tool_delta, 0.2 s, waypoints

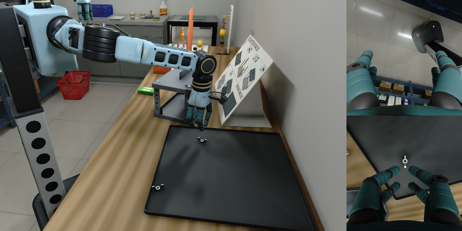R 91 467 778, 0 100 0, -50 0 -87, 16, tips 18 -16 131, 19 16 131, -19 16 131, -19 -16 131. L -467 230 1469, 0 100 0, 14 0 -99, 112, tips 19 66 131, 19 -66 131, -19 -66 131, -19 66 131. Base. Camera 1404, 0 49 87, 100 0 0

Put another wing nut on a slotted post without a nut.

R501499508500501501499i500500500m500500500r500500500 L499499501500500500500 B500500500
